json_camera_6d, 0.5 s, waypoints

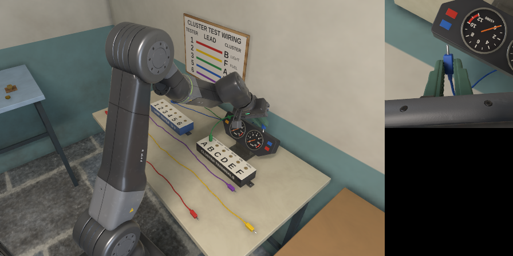R 254 -18 931, 60 48 64, -75 6 66, 12. Base. Camera 761, -2 -78 -62
{"arm": {"position": [0.254, -0.018, 0.931], "rotation": [-0.277, 0.875, -0.396, -0.752, 0.059, 0.657], "gripper": 0.012}, "base": [0.000, 0.000, 0.000]}

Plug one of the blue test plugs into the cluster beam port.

{"arm": {"position": [0.193, 0.018, 0.954], "rotation": [-0.535, 0.840, 0.087, -0.480, -0.387, 0.788], "gripper": 0.010}, "base": [0.000, 0.000, 0.000]}
